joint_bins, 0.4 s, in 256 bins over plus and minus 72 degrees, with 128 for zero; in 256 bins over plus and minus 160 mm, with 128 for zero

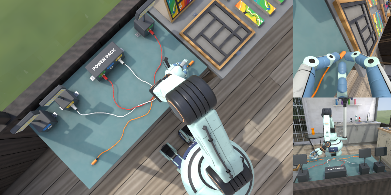R joints 7 37 125 82 -51 48, 393 -249 881, 12 -80 -59, -81 -42 40, 12, tips 0 -14 146, 12 7 146, -12 7 147. Torso joints 279. Base. Camera 292 104 1914, 10 -10 -99, -69 -73 0

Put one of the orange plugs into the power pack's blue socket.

127 137 123 136 121 132 22 128 128 128 128 128 128 128 128 128 128 128 128 128
